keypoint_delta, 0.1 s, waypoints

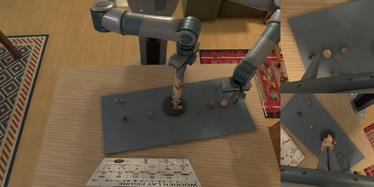R 130 768 504, 0 100 0, 67 0 74, 5. L 399 1015 507, 0 100 0, -100 0 -7, 49. Base. Camera 1089, -5 88 48, 100 6 0

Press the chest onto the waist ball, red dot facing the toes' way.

R500500500486500485514500516 L500500500 B500500500
